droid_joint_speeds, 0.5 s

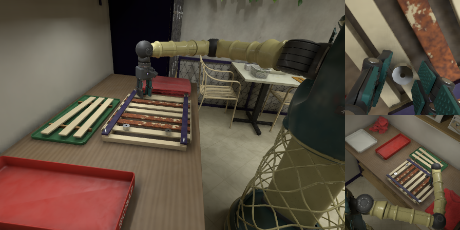R joints 106 109 74 104 84 91 -89, 415 -815 55, 0 -1 -100, 100 -9 0, 40. Torso joints 633. Base. Camera 971 -38 457, -62 -61 -49, -73 68 8

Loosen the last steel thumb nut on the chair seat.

[0.04, 0.07, 0.10, 0.12, 0.01, 0.14, 0.40, 0.59, 0.000, 0.000, 0.000, 0.000]
